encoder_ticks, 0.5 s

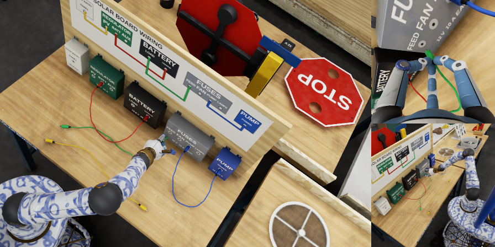R joints 62 49 44 110 -9 -11 143, 645 -187 82, 78 6 -63, -62 -6 -78, 5, tips 0 -12 145, 10 4 146, -8 1 146. Torso joints 552. Base. Camera -23 -411 1523, 49 12 -86, 55 -81 21
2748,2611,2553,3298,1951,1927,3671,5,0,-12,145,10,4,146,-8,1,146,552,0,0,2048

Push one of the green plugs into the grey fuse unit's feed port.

2736,2649,2563,3239,1938,1955,3656,0,0,-10,144,2,1,142,-1,0,142,552,0,0,2048
